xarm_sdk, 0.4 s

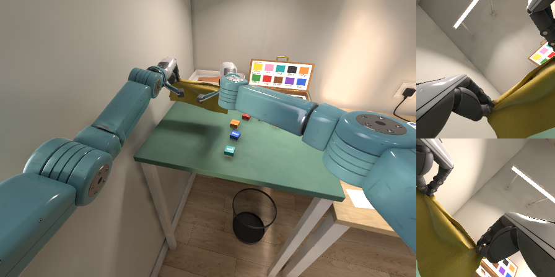R 808 -61 178, 68 -5 -73, 73 -6 68, 0, tips 16 35 123, 21 46 124, 3 43 124. L 850 121 179, 67 -10 -74, -73 11 -67, 0, tips 12 -42 123, 21 -47 125, 4 -56 123. Base. Head 0 40. Camera 173 0 462, 76 0 -64, 0 -100 0
right.set_servo_cartesian([807.9, -61.0, 178.4, 136.9, 0.0, 85.7])
right.set_gripper_position(0)
right.move_thumb(16.3, 35.1, 123.4)
right.move_index(21.4, 46.2, 124.3)
right.move_middle(3.3, 43.3, 123.7)
left.set_servo_cartesian([850.1, 120.6, 179.5, -137.6, 0.1, -98.3])
left.set_gripper_position(0)
left.move_thumb(11.6, -42.2, 122.9)
left.move_index(21.4, -46.8, 124.5)
left.move_middle(4.4, -55.8, 123.3)
base.move(0.0, 0.0, 0.0)
head.move(0.0, 40.1)

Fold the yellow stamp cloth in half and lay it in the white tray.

right.set_servo_cartesian([811.6, -62.1, 180.4, 135.1, 0.3, 86.2])
right.move_thumb(18.9, 63.5, 110.7)
right.move_index(17.7, 26.2, 114.1)
right.move_middle(5.6, 36.6, 119.6)
left.set_servo_cartesian([853.7, 119.4, 181.5, -136.4, -0.1, -98.3])
left.move_thumb(18.8, -69.5, 109.0)
left.move_index(17.9, -25.8, 113.2)
left.move_middle(4.6, -51.4, 121.1)
head.move(0.2, 40.2)
